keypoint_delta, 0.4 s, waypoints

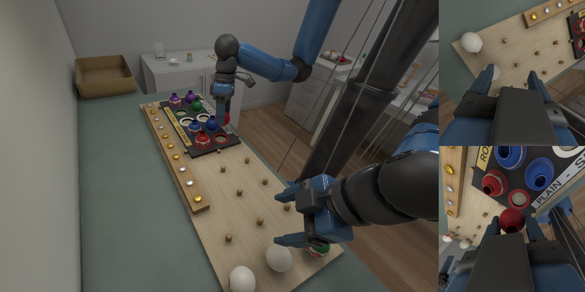R 39 391 592, 2 97 -24, 31 22 92, 53. L 153 363 201, -39 88 27, 16 -23 96, 75. Base. Camera 511, 4 66 75, 100 -7 0

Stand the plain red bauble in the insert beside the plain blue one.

R515529475473519558467492552 L493529490528539453535502447 B500500500
